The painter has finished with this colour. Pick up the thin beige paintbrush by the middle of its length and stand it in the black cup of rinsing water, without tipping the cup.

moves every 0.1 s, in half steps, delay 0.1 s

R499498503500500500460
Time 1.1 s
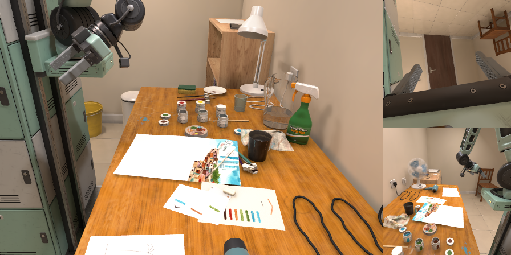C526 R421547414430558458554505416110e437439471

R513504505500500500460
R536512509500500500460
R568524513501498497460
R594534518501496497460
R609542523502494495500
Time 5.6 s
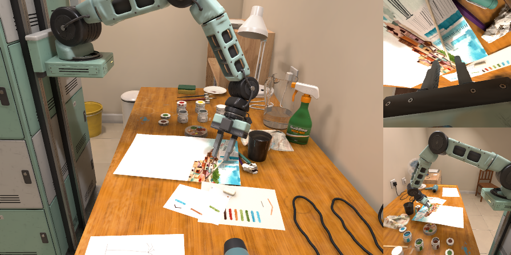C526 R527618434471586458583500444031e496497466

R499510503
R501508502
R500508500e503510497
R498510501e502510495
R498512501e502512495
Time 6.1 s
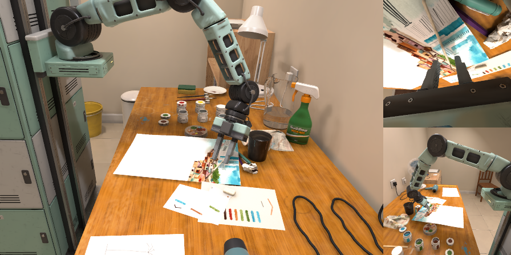C526 R528621434470585456583500444031e497500467

R498512501e504512498
R498510501e504512498
R499508503
R499510503
R498498501500500500497
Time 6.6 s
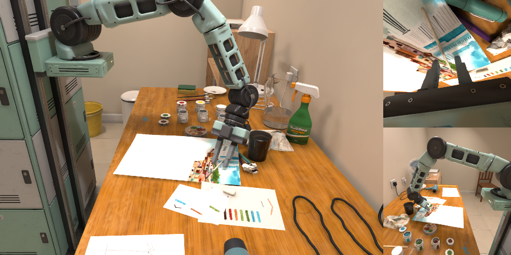C526 R528624434470585456583500444031e498503467

hold
hold
R496498502500500500509
hold
hold
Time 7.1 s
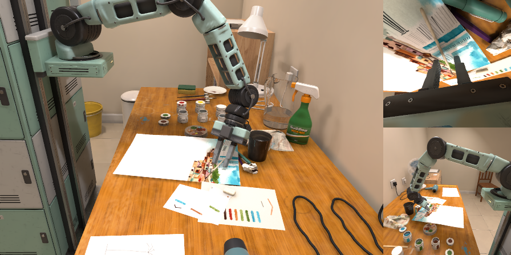C526 R528624434470585456583500444028e498503467

R499496503
hold
hold
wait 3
R498498501500500500470
hold
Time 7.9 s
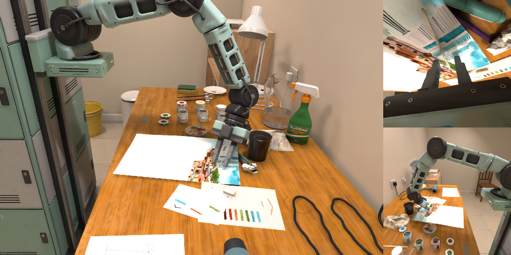C526 R528624434470585456583500444030e498503467

hold
hold
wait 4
R498482501
R501464502499500498500
R506442504501500493500
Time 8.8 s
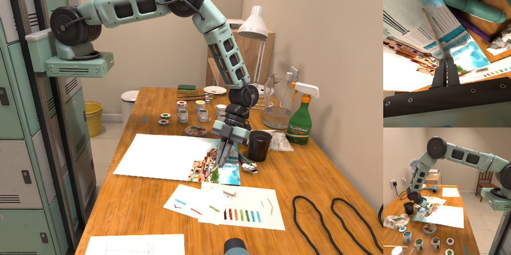C526 R528623434470585456583500444004e498502467

R512428508507502486500
R519424510513506479500
R522426512517508474500
R525434514519508468500
R528438515522508465500
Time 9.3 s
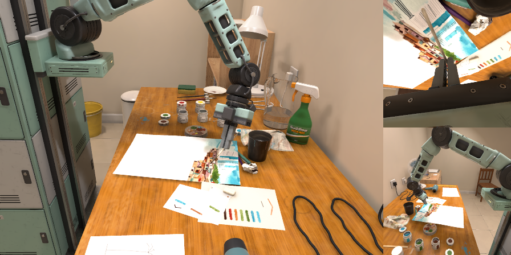C526 R531607436480591463581494441004e491487464

R528446515523510467500
R530448516524510469500
R534448519525510470500
R534450519527508470500
R535452518527508470500
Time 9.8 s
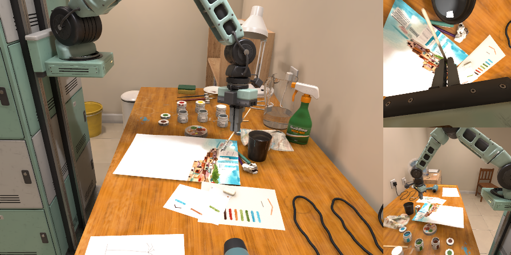C526 R539594439504598482573485433004e480473456

R535454518527510470500
R536456520527510472500
R536458520527510472500
R536462520530508473500
R536466520530508473500
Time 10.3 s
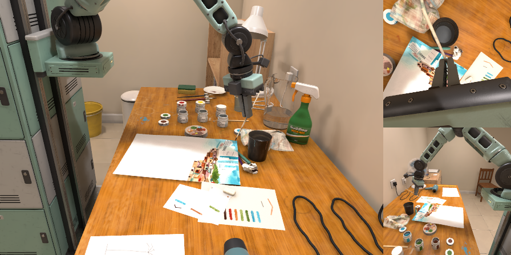C526 R548583444528596502563484424004e469469445

R536472520530508473500
R534474521531508475500
R532480519531508476500
R530482516531506476500
R528488517528506478500
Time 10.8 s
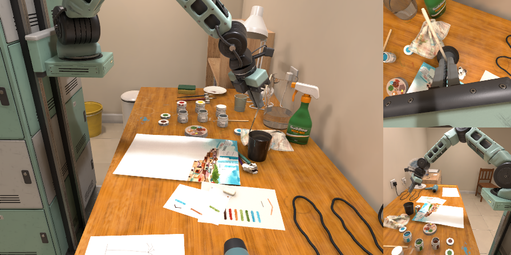C526 R557577448548585523554491417004e462475430

R525492514525504481500
R522498512518502486500
R519504510511502491500
R510504509
hold
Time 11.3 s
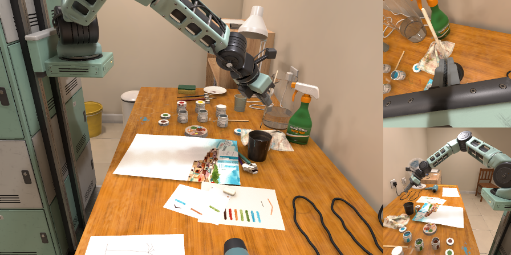C526 R564576451560572535551499414004e458488418

R499498503
hold
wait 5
R497514503
R497532503
R496552502
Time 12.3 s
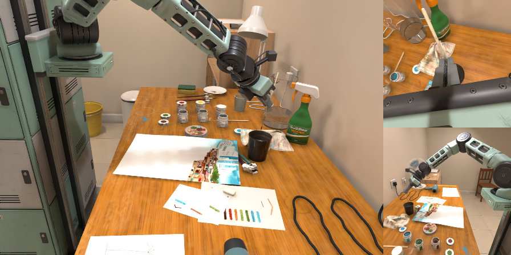C526 R564579451561571535551500414004e459489418

R496560500
R493566499
R493564499
R492560497
R493552499
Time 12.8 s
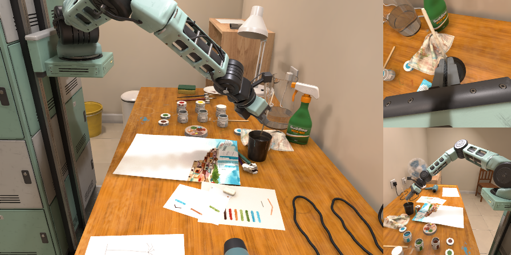C526 R563594450561571535551500414004e461499415

R493538499
R494526500
R496516500
R496510502
hold
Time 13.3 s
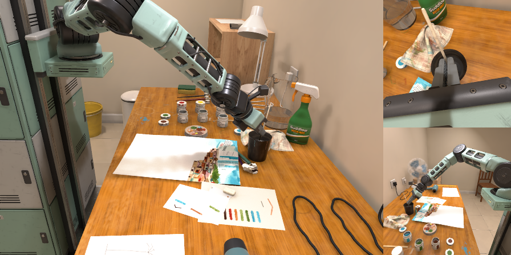C526 R562602450561571535551500414004e462506413

R498498501
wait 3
R499498503500500500520
hold
hold
R496496502
hold
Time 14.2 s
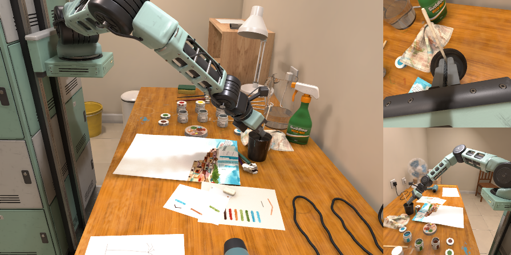C526 R562603450560571535551500414006e463507413

R498496501
R498496501
R492490497
R482478492
R471464486
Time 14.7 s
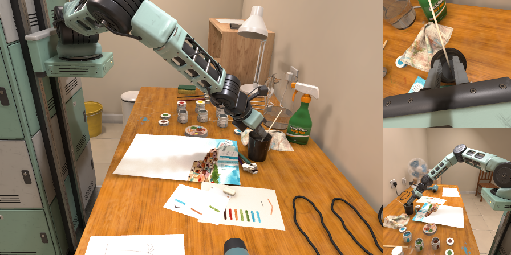C526 R561602449560571535551500414024e462506413

R462452481
R453440474
R447432470
R444430469
R447430472
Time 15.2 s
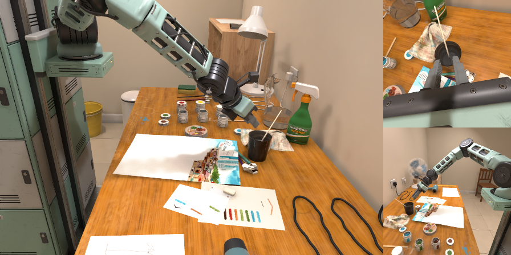C526 R551589443561571535550500414024e451496409

R452438477
R459448480
R471460486
R481472490
R488484496
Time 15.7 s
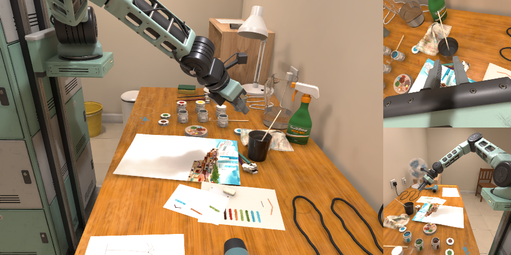C526 R541576438561571535551500414024e437487407

hold
hold
hold
hold
hold
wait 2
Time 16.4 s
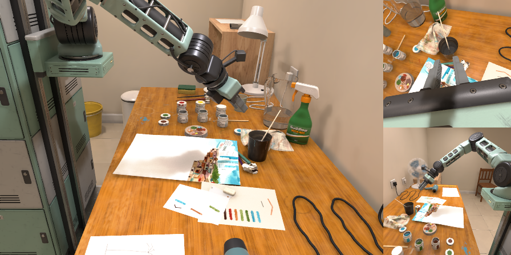C526 R540575437560571535551500414024e435486407

hold
hold
hold
hold
hold
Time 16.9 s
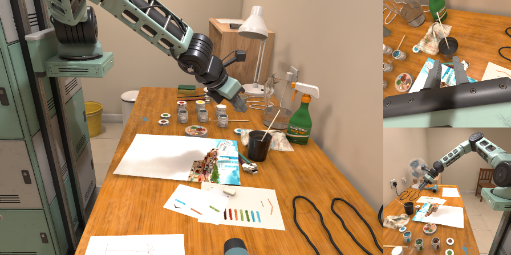C526 R540575437560571535551500414024e435486407

hold
hold
hold
hold
hold
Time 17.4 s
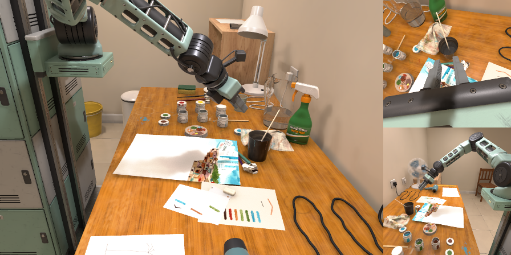C526 R540575437560571535551500414024e435486407

done
